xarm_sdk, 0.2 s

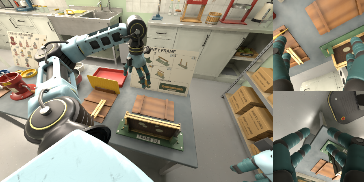R 352 -141 206, -1 -1 -100, -88 47 0, 30, tips 19 -23 131, 19 24 131, -19 24 131, -19 -24 131. L 395 343 240, 0 -1 -100, 0 -100 1, 112, tips 19 66 131, 19 -66 131, -19 -66 131, -19 66 131. Base. Head 45 47. Camera 109 57 576, 48 48 -73, 71 -71 0
right.set_servo_cartesian([351.6, -141.0, 205.7, 179.9, -0.7, -118.1])
right.set_gripper_position(231)
right.move_thumb(18.6, -22.8, 130.9)
right.move_index(18.6, 23.7, 130.8)
right.move_middle(-18.6, 23.7, 130.8)
right.move_ring(-18.6, -23.8, 130.8)
left.set_servo_cartesian([395.1, 342.7, 239.8, 179.4, 0.0, -0.1])
left.set_gripper_position(850)
left.move_thumb(18.5, 66.1, 131.0)
left.move_index(18.6, -66.1, 131.1)
left.move_middle(-18.6, -66.1, 131.1)
left.move_ring(-18.6, 66.1, 131.0)
base.move(0.0, 0.0, 0.0)
head.move(44.9, 46.9)

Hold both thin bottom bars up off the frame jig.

right.set_servo_cartesian([356.3, -84.8, 202.3, 180.0, 0.2, -104.1])
right.set_gripper_position(227)
right.move_thumb(18.6, -22.2, 130.8)
right.move_index(18.6, 22.8, 131.3)
right.move_middle(-18.6, 22.8, 131.3)
right.move_ring(-18.6, -22.9, 131.3)
left.set_servo_cartesian([391.8, 416.9, 239.0, 180.0, 0.1, 0.0])
